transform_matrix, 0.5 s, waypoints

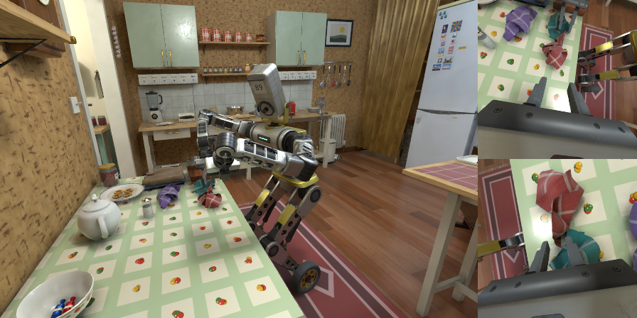R 430 -16 809, 9 46 -88, 98 -20 0, 32. L 491 259 940, -13 -63 -77, -98 20 0, 42. Base. Camera 796 984 1268, -45 -84 -31, -87 48 -4
right matrix: 0.181 0.979 0.093 0.430 0.865 -0.203 0.460 -0.016 0.469 -0.002 -0.883 0.809; gripper: 0.032
left matrix: -0.157 -0.979 -0.131 0.491 -0.751 0.204 -0.628 0.259 0.642 0.000 -0.767 0.940; gripper: 0.042
base: 0.000 0.000 0.000

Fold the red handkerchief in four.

right matrix: 0.181 0.979 0.093 0.430 0.865 -0.203 0.459 -0.009 0.469 -0.002 -0.883 0.795; gripper: 0.016
